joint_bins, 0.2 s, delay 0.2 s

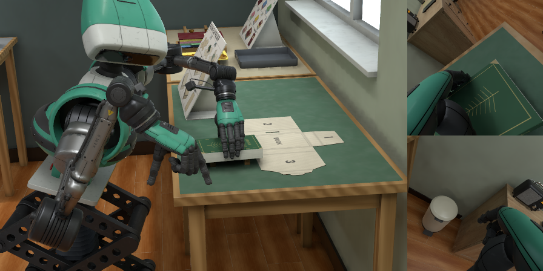R joints 5 59 72 125 83 -115 6, 342 -470 204, 0 0 -100, 100 0 0, 72, tips 15 -12 123, 15 105 124, 6 44 75, -9 40 67, -21 39 59. L joints 101 74 -82 133 104 -59 -24, 404 126 45, -1 1 -100, -20 98 1, 96, tips 16 18 120, 21 -114 120, 4 -112 123, -13 -112 119, -28 -103 103. Torso joints 115. Base. Camera 500 -1733 760, -8 94 -34, 100 7 -4

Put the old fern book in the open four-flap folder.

128 128 128 128 128 128 128 191 128 128 128 128 128 128 128 128 128 128 128 128 128 128 128 134 128 136 126 137 119 129 255 127 128 128 128 129 128 129 129 128 128 128 128 128 128 128 128 128 128 128
